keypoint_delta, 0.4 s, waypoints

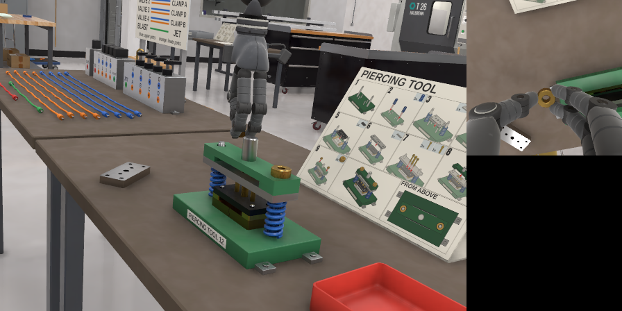R 36 216 1005, -1 100 0, 27 0 -96, 18, tips 0 -21 176, 15 20 178, -15 19 178. Base. Camera 360, 3 27 96, 99 -10 0

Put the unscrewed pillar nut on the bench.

R527553577522501484480501515t500506498i500493498m500494498 B500500500
